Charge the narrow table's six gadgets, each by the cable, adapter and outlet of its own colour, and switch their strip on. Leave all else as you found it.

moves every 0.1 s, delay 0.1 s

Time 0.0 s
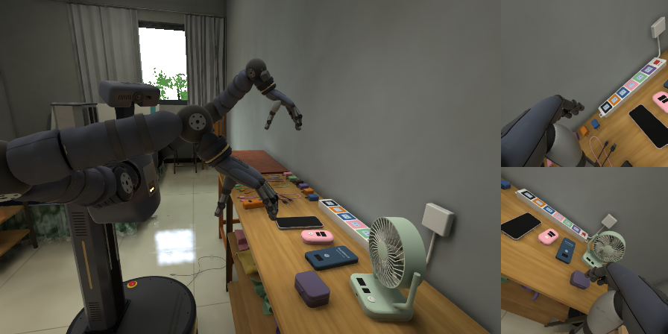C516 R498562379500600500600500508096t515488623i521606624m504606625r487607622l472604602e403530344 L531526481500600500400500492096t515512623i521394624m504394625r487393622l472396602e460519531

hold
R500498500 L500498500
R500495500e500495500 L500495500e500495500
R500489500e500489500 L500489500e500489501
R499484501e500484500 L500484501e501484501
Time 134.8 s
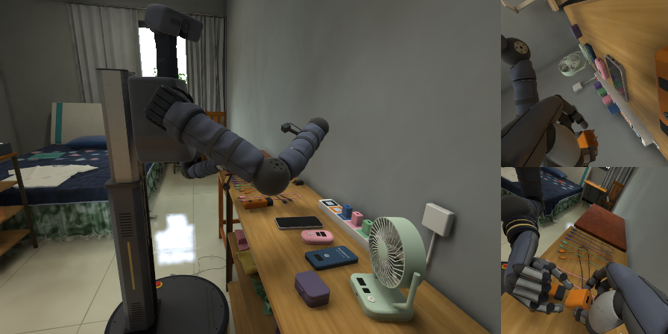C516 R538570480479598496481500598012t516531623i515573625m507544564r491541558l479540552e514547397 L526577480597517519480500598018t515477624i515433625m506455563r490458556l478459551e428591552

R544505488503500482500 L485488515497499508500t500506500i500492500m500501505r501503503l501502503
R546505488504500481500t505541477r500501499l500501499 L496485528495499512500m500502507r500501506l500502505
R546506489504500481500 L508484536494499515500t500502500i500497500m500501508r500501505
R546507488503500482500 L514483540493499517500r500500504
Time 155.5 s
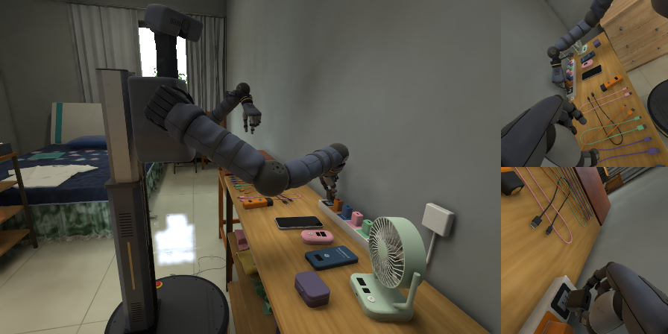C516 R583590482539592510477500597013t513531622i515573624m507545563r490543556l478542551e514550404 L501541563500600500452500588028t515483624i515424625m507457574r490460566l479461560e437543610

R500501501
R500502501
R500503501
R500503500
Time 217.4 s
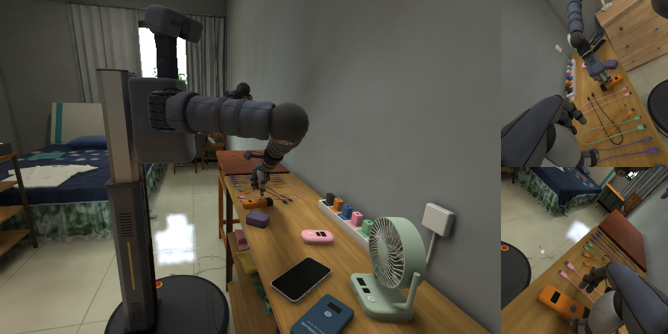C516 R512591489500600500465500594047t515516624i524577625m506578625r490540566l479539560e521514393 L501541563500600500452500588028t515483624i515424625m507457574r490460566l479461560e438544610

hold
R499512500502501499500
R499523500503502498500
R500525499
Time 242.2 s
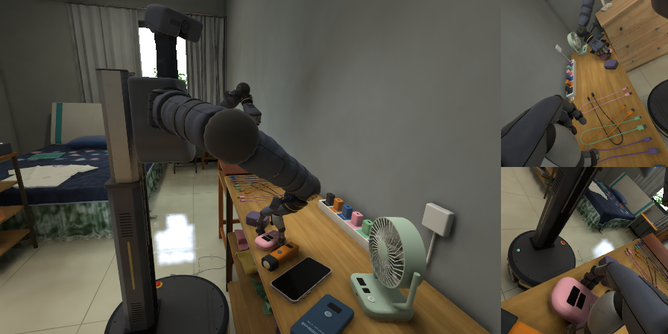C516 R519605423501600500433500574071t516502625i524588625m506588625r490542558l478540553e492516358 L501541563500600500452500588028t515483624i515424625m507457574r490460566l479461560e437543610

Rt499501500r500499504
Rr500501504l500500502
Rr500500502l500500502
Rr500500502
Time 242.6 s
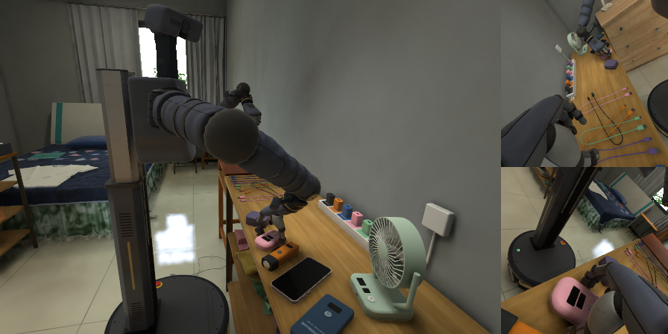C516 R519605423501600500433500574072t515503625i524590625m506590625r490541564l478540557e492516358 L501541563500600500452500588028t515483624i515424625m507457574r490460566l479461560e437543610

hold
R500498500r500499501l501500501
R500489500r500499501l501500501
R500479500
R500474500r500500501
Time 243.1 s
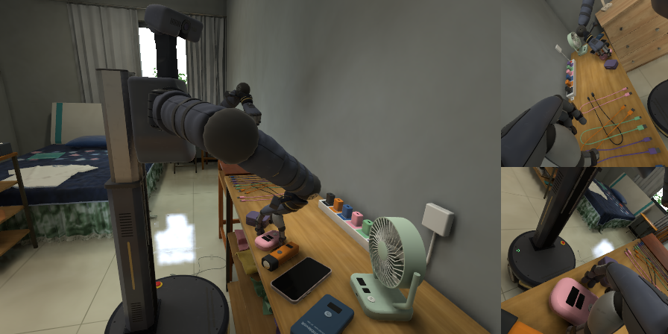C516 R519603423501600500433500574072t515503625i524590625m506590625r490541565l479539559e491516357 L501541563500600500452500588028t515483624i515424625m507457574r490460566l479461560e437543610

R500476499r500500501
R500486500
hold
R500500500
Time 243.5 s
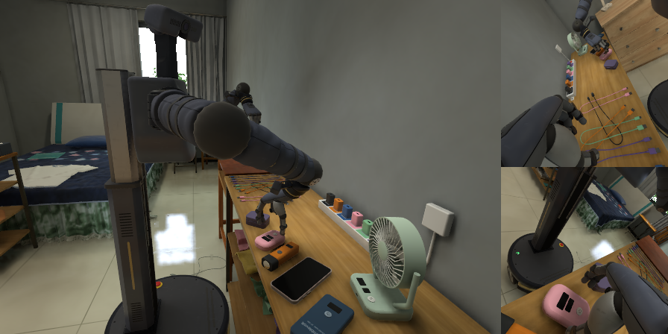C516 R519594422501600500433500574072t515503625i524590625m506590625r490540566l479539559e488514355 L501541563500600500452500588028t515483624i515424625m507457574r490460566l479461560e437543610

hold
hold
Lt500503501i500495501
Lt500512501i500486501
Lt500522501i500477500
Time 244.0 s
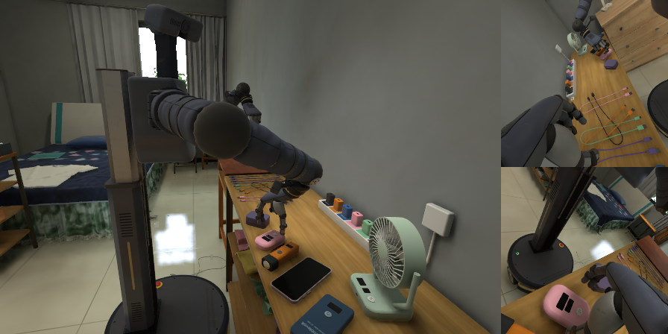C516 R519594422501600500433500574072t515503625i524590625m506590625r490540566l479539559e488514355 L501541563500600500452500588031t515484625i515421626m507457574r490460566l479461560e437543610

Lt500525498i500476497
Lt500518497
hold
hold
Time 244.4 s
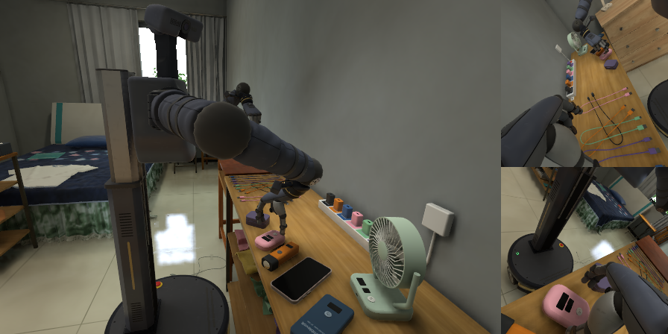C516 R519594422500600500433500574072t515503625i524590625m506590625r490540566l479539559e488514355 L501541563500600500452500588067t515510624i515399625m507457574r490460566l479461560e437543610

hold
Lt500501500
hold
R500498500500501500500 L500502498t500490501i500503500
R502488502500505500500 L499511489500501501500t500484501i500511500
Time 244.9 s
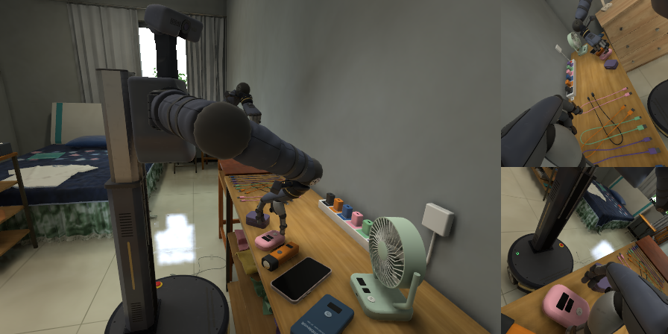C516 R519594422500600500433500574072t515503625i524590625m506590625r490540566l479539559e488514355 L501541563500600500452500588070t515512623i515399625m507457574r490460566l479461560e437544610

R505476504500511500500 L497522478499503501500t500484499
R506467505500515500500 L496530470499505501500t500488493
R506463506500517500500 L496534466499505502500t500488486i500507489
R507461507500517501500 L496535464499505502500t501490485i501512482
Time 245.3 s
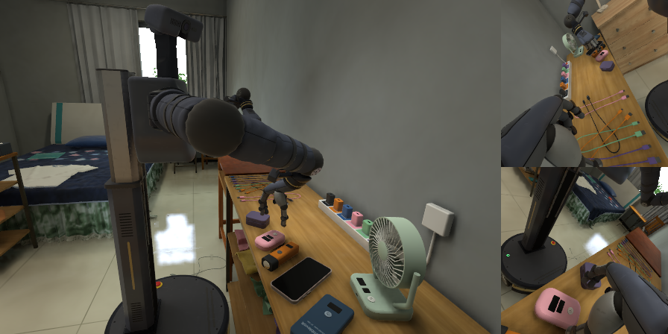C516 R521583424501600500447500585072t515503625i524590625m506590625r490540566l479539559e483511352 L500551553498600499457500590044t515493620i515410625m507457574r490460566l479461560e438550607

R507461507500517501500e489492496 L496536464499505501500t501489489i501511484
R507461506500517500500e489491496 L497536464499505501500t501488494i501509491
R507462506500518500500 L496536464499505501500i501510498
R507462506501518500500 L496535464498505501500i502511500
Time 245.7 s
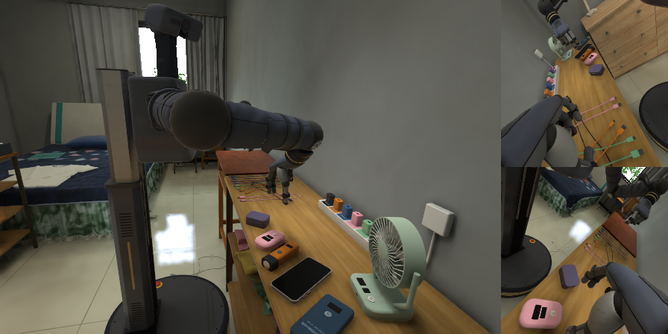C516 R523568427500600500467500594072t515503625i524590625m506590625r490540566l479539559e480509350 L499565540496600498463500593026t516481607i516423608m507457574r490460566l479461560e439557602

R507461506501517500500 L496535464498505501500t501494500i501505500
R507461507500517500500 L496536464499505502500t500498500
R507463507500517500500 L496535465499505501500t500502499i500503498r500500499l500500499
R506469505500514500500 L496535465499505501500t500503500i500503500r500501500l500501500e501522475
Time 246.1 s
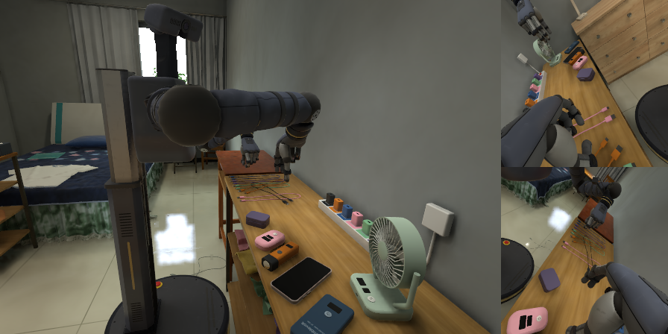C516 R527550430500600500496500600072t515503625i524590625m506590625r490540566l479539559e476507349 L497582522493600497471501596013t517473606i517432608m507457574r490460566l479461560e441569591

R504476504500511500500 L496535465498505501500t501498500l500500501
R502487502500506501500 L496535465498505501500l500500501
R501495501500502500500 L497534468499505501500t500499500i500502500l500499500
L498530478t500495498i501506497m500500498r500499498l500499498
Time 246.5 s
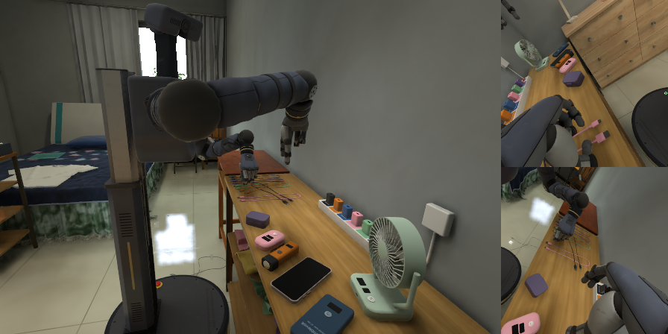C516 R528541431500600500509500600072t515503625i524590625m506590625r490540566l479539559e477505349 L495598507491599495478502598011t518472606i517435608m507457574r490460566l479461560e441577581

L499523488499501500500t500499500i500499500m500500501r500499500l500500499
L499513496i500498500
Lr500500501
Ll501500501
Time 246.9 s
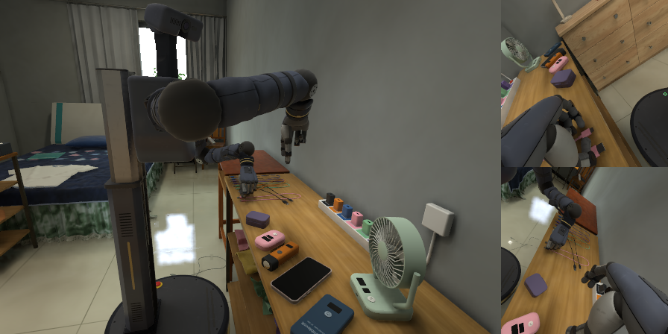C516 R528541431500600500509500600072t515503625i524590625m506590625r490540566l479539559e477505349 L495606502490599495480503598009t517470606i518436607m507457574r490460566l478461559e440579578

hold
L502500500
L509502498
R500500500 L515504496500499500500
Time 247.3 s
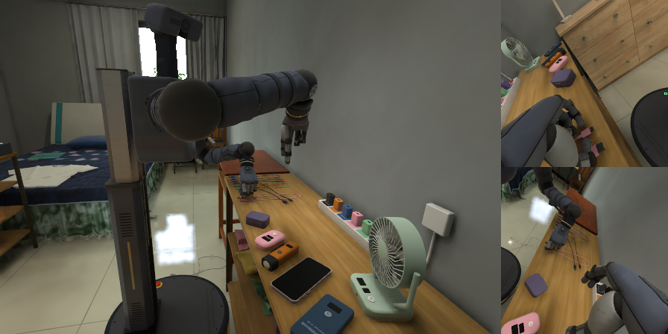C516 R528541431500600500509500600072t515503625i524590625m506590625r490540566l479539559e477505349 L496606502490599495480503598010t517471606i518435607m507457575r490460566l479461560e441579578

L513507496
L508508498500499500500
L503508500
L501508500
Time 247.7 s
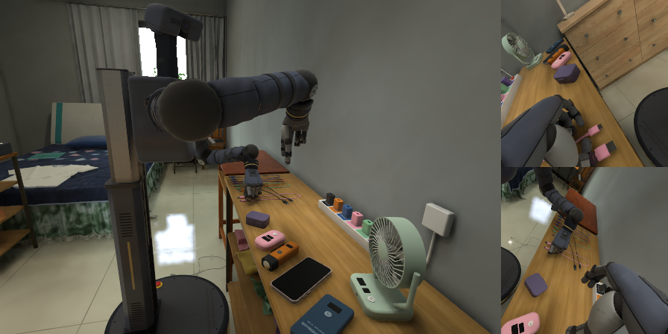C516 R528541431500600500509500600072t515503625i524590625m506590625r490540566l479539559e477505349 L500609501490599495479503598010t517471606i518435607m507457575r490460566l479461560e443579576

L500506500
L500504500
hold
hold
Lt499495500i500505500
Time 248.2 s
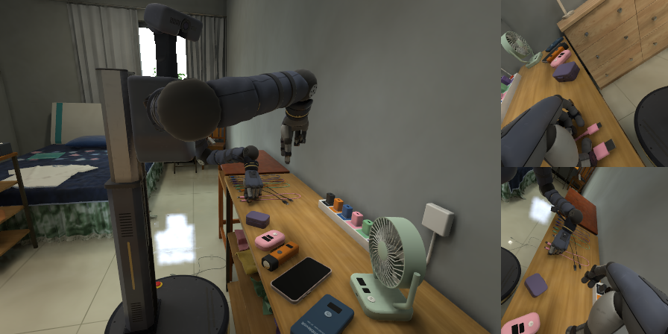C516 R528541431500600500509500600072t515503625i524590625m506590625r490540566l479539559e477505349 L501610501490599495479502598010t518471606i518435607m507457575r490460566l479461560e443580576

hold
hold
Lt500497500i501505500
Li500505500
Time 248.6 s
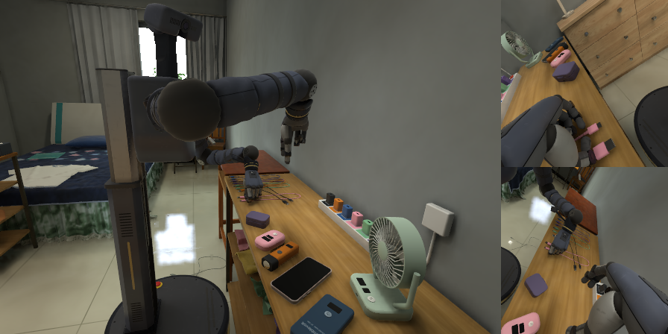C516 R528541431500600500509500600072t515503625i524590625m506590625r490540566l479539559e477505349 L501610501490599495479502598005t517468606i518439608m507457575r490460566l479461560e443580576

Lt500497500
Lt500496500i500505500
Lt500496500i501505500
Lt500496500i501505500
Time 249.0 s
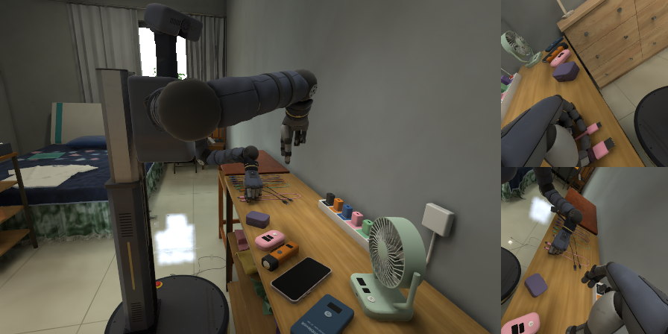C516 R528541431500600500509500600072t515503625i524590625m506590625r490540566l479539559e477505349 L501610501490599495479503598000t517466607i519446608m507457575r490460566l479461560e443580576

Lt500496500i501505499
Lt500495500i500505499
Li500504499
Lt500497498i500502498m500500499
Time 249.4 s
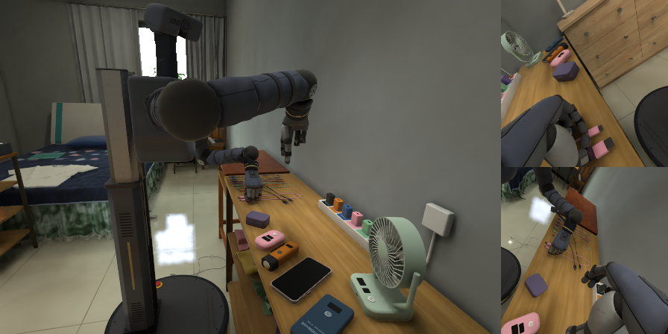C516 R528541431500600500509500600072t515503625i524590625m506590625r490540566l479539559e477505349 L500610501490599495479503598000t517465607i519450608m507457575r490460566l479461560e443580576

Lt501491495i502508495m500500497r500500497l500500498
Lt502486492i503512491
Lt502484491i503513490m500500497r500500497l501500497
Lm500500497r500500497l501500497
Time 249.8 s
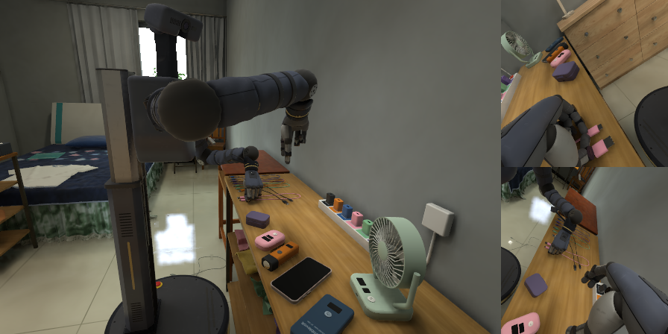C516 R528541431500600500509500600072t515503625i524590625m506590625r490540566l479539559e477505349 L501611501490599495479503598000t518464606i519450608m507457572r490460564l479461558e443580576

Lm500500497r500500497
Lm500500497r500500497l500500498
Lm500500497r500500497l500500498
hold
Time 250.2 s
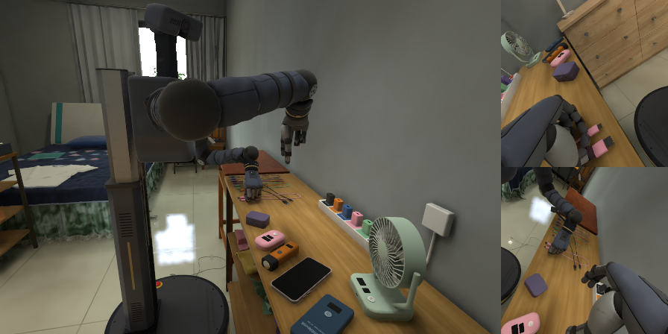C516 R528541431500600500509500600072t515503625i524590625m506590625r490540566l479539559e477505349 L501611501490599495479503598000t518464606i519450608m507456568r490460561l479461555e443580576

Lm500500497r500499497l500499498
L499501499
L499498499m500500497l500499498
L500493499
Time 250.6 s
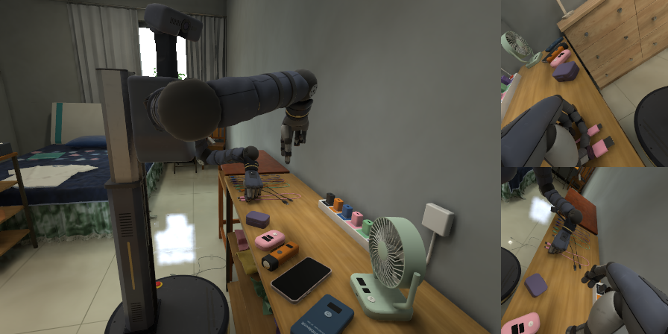C516 R528541431500600500509500600072t515503625i524590625m506590625r490540566l479539559e477505349 L500610501490599495479503598000t518464606i519450608m507456565r490459558l479460553e443580576

L500487500m500499498r499499499l500499499
L500482501
L500479501
L500483500r500499499l500499499
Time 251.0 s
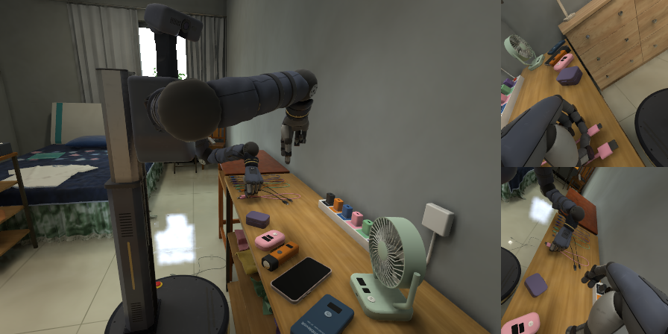C516 R528541431500600500509500600072t515503625i524590625m506590625r490540566l479539559e477505349 L501603501490599495479503598000t518464606i519450608m507455563r490458557l478459552e445578576

hold
L500498500
hold
hold
